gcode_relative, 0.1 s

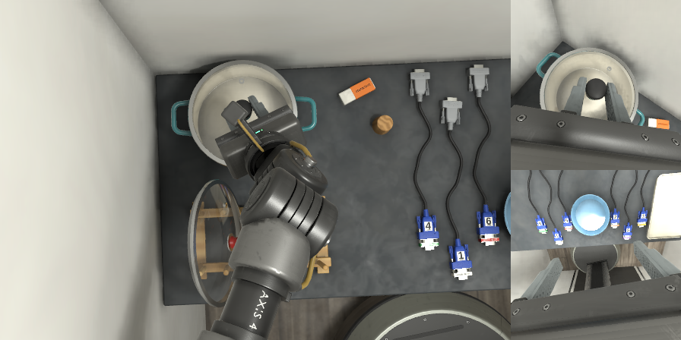R 456 -110 284, 0 0 -100, 0 -100 0, 110. L 734 362 131, 64 16 -75, 24 -97 0, 29. Camera 582 375 974, 7 -2 -100, -20 -98 0

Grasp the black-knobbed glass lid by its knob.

T2 G91 G1 X-0.5 Y-0.5 Z7.1 A0.3 B0.2 C0.0 S0.0
